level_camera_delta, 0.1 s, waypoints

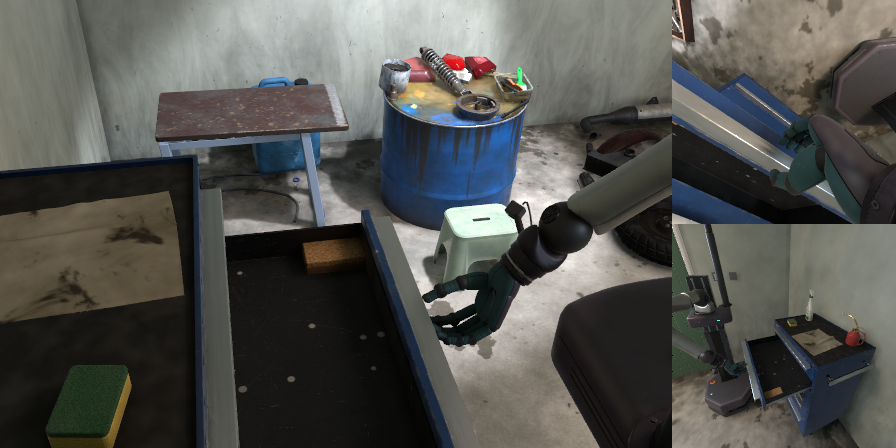R 152 765 826, -97 17 -17, 17 99 3, 40, tips 15 20 124, 21 74 125, 4 74 125, -13 75 121, -28 77 109. Camera 1593, 0 59 81, 100 0 0

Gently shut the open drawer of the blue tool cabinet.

R482502497500501500501t500500500i500500500m500500500r500500500l500500500
